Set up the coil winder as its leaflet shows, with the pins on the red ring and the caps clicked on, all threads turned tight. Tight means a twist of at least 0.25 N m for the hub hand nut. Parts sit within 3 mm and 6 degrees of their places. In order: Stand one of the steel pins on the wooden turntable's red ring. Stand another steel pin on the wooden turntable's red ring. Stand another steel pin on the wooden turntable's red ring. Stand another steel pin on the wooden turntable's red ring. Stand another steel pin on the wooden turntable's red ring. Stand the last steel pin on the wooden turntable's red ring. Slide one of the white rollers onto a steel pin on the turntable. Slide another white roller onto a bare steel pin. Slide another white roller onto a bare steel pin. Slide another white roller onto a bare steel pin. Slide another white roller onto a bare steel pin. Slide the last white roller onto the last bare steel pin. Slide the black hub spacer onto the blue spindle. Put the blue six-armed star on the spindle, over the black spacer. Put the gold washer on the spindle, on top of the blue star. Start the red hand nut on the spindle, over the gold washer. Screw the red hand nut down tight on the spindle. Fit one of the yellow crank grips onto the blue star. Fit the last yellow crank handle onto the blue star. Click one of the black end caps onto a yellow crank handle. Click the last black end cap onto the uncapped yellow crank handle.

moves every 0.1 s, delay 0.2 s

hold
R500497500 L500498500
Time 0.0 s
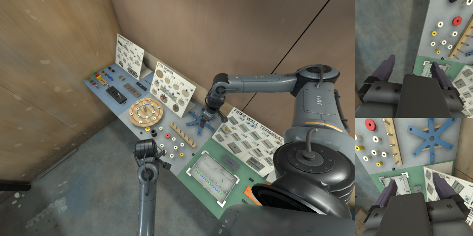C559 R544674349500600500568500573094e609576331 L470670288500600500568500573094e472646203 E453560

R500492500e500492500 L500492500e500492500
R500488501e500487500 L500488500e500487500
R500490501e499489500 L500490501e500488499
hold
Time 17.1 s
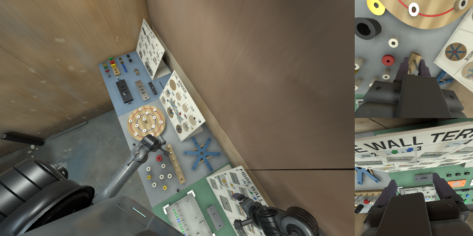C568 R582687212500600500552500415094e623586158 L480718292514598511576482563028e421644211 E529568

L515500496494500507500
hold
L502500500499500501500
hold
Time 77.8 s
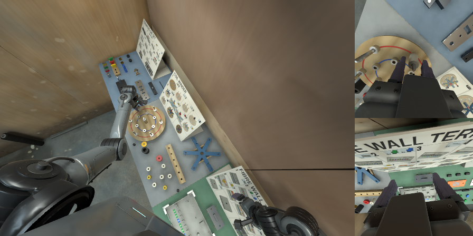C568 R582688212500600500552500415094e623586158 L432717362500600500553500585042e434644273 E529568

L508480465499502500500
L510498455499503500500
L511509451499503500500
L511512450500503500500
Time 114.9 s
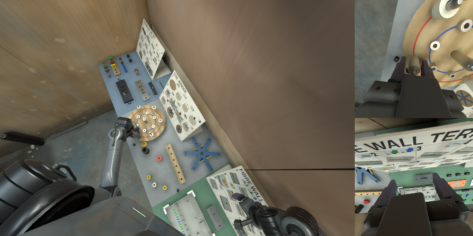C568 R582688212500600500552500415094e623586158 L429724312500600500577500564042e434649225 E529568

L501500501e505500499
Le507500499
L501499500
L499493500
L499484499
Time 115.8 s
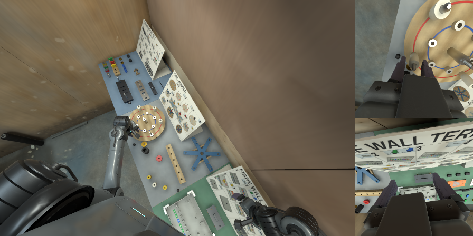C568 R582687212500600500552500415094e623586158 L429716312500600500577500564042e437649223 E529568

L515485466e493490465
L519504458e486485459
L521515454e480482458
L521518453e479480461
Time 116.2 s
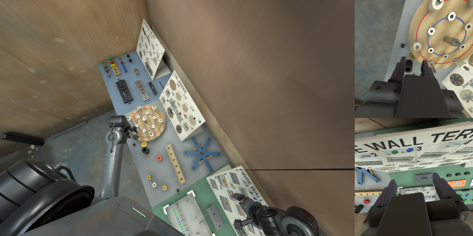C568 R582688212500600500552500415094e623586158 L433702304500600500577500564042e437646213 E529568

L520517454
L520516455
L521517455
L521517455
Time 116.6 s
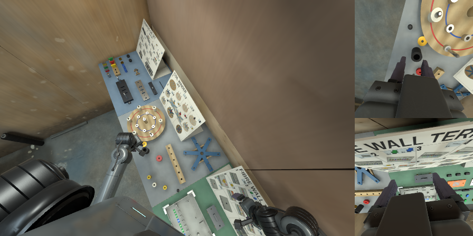C568 R582687212500600500552500415094e623586158 L442709284500600500577500564042e427637196 E529568

L521517454e471484490
L521517454
L522517454
L521516455
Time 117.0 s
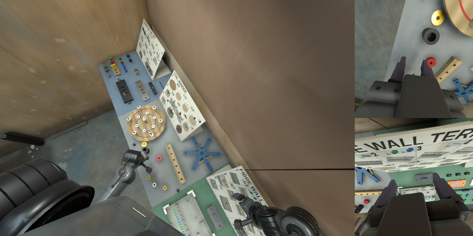C568 R582688212500600500552500415094e623586158 L451717264500600500577500564042e413629190 E529568

L521516455
L521516455
L517513463
L512509473
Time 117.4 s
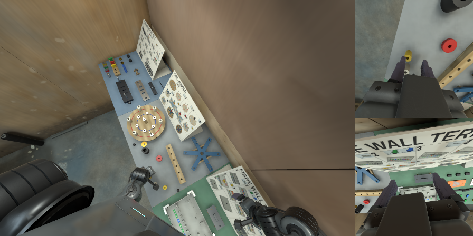C568 R582688212500600500552500415094e623586158 L461724244500600500577500564042e407626189 E529568

L506505485
L503502494
hold
L500500501
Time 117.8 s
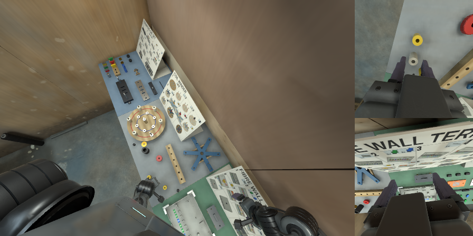C568 R582687212500600500552500415094e623586158 L466729231500600500577500564042e410625186 E529568

hold
L500507500
L501517500
L501522500
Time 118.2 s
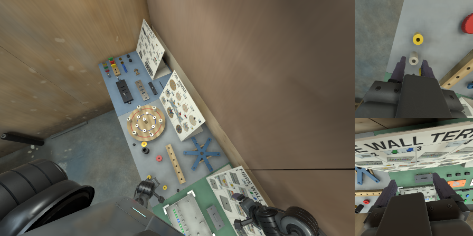C568 R582688212500600500552500415094e623586158 L467729231500600500577500564042e410625186 E529568

L501521500
L500515500
hold
hold
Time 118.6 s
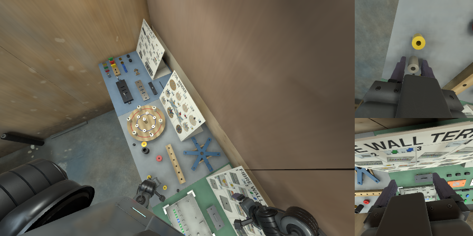C568 R582688212500600500552500415094e623586158 L467738231500600500577500564042e413628187 E529568

L500500500500500500460
L500500500500500500460
L500500500500500500460
L500500499500500500462
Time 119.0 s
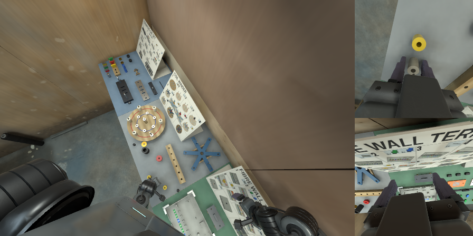C568 R582688212500600500552500415094e623586158 L467739231500600500576500564042e414628187 E529568

hold
L500500500
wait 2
L500500500
hold
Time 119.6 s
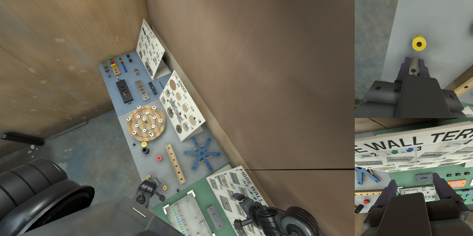C568 R582688212500600500552500415094e623586158 L467739231500600500576500564024e414628187 E529568

hold
L500491502
L499481508
L497476523
L496476537e491507513
L495478546
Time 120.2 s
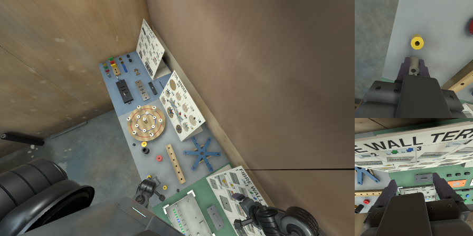C568 R582687212500600500552500415094e623586158 L467735232500600500576500564024e413627187 E529568

L494481549
L495483549
L495484549
L495483550
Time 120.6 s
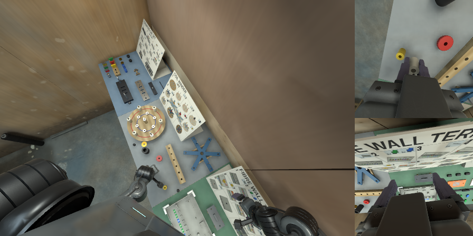C568 R582688212500600500552500415094e623586158 L464725251500600500576500564024e410631193 E529568

L495483549
L494483549
L494483549
L495483550
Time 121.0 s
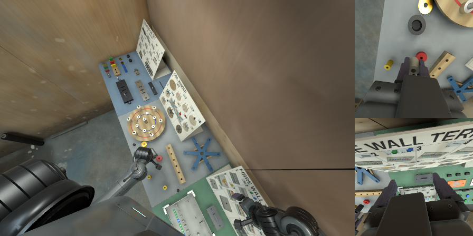C568 R582688212500600500552500415094e623586158 L462718273500600500576500564024e414638203 E529568

L495484550
L494485549
L495488546
L496493536
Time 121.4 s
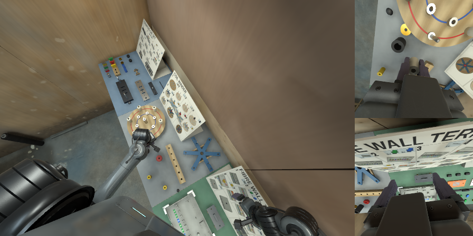C568 R582688212500600500552500415094e623586158 L460710295500600500576500564024e421645215 E529568

L497498524
L498501511
L500500504
L500500500
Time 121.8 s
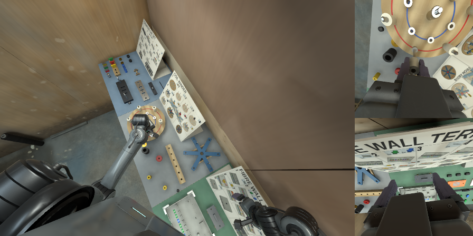C568 R582688212500600500552500415094e623586158 L458707311500600500576500564024e426649227 E529568

hold
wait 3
L500500499
hold
hold
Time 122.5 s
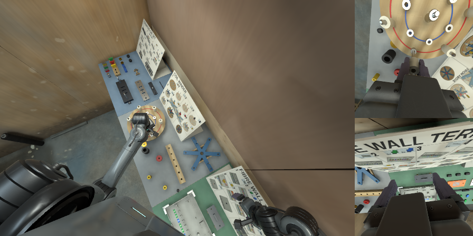C568 R582688212500600500552500415094e623586158 L458707312500600500576500564024e427649228 E529568

hold
L500502500
L500505499
L500507499
L500510500
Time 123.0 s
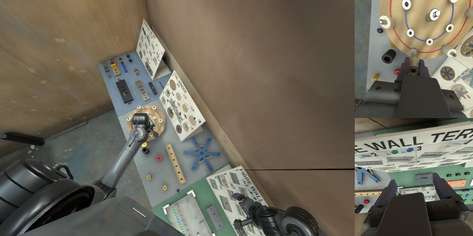C568 R582688212500600500552500415094e623586158 L458708311500600500576500564024e427649228 E529568

L500514501
L500518500
L500523500
L501527500
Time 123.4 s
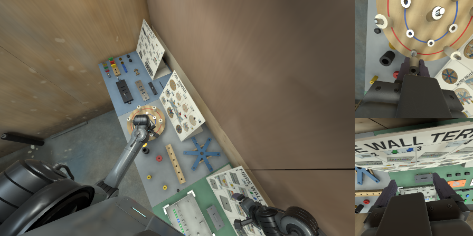C568 R582688212500600500552500415094e623586158 L458713311500600500576500564024e429649227 E529568

L500522500
L500514500
hold
L500501500
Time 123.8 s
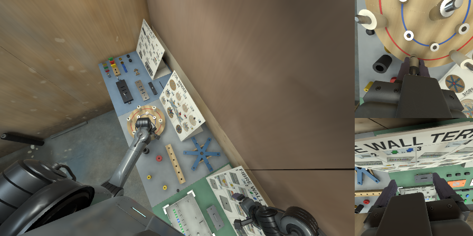C568 R582688212500600500552500415094e623586158 L458723311500600500577500564024e435649227 E529568

hold
hold
hold
L500501499500500500518
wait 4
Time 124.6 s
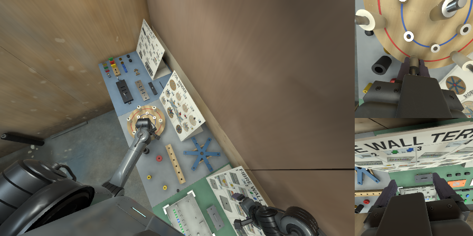C568 R582688212500600500552500415094e623586158 L458724311500600500576500564024e435649227 E529568

hold
hold
hold
L500495500
L500486500
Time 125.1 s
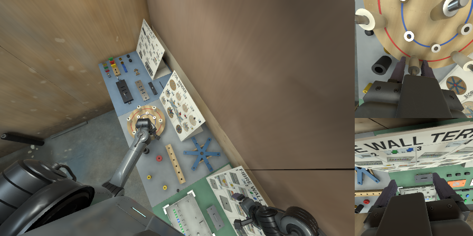C568 R582688212500600500552500415094e623586158 L458724311500600500576500564042e436649227 E529568

L500474501
L500462501
L502460495
L504469484
